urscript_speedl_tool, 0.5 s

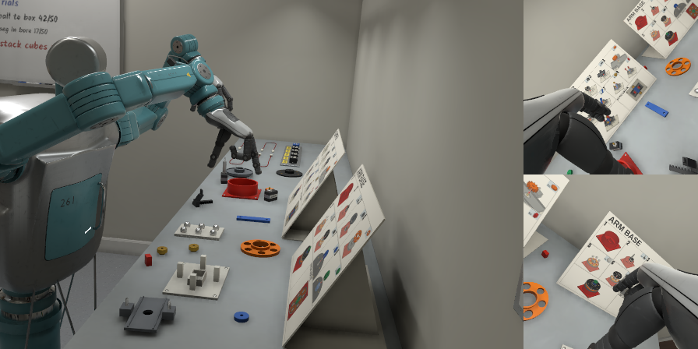R -44 285 1191, 0 100 0, 95 0 -31, 72, tips 15 -12 123, 16 106 124, 6 44 74. L -152 219 1673, 0 100 0, -95 0 31, 96, tips 15 12 123, 21 -106 124, 4 -106 125. Base. Camera 533, 2 24 97, 100 -7 0

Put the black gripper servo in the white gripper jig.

speedl(in_tool([0.000, 0.000, 0.000, 0.00, 0.00, 0.00]), a=5) # right
rq_move(65) # right
set_thumb([0.000, 0.000, 0.000]) # right
set_index([0.000, 0.000, 0.000]) # right
set_middle([0.000, 0.000, 0.000]) # right
speedl(in_tool([0.000, 0.000, 0.000, 0.00, 0.00, 0.00]), a=5) # left
rq_move(0) # left
set_thumb([0.000, 0.000, 0.000]) # left
set_index([0.000, 0.000, 0.000]) # left
set_middle([0.000, 0.000, 0.000]) # left
set_base([0.046, 0.273, 0.407])
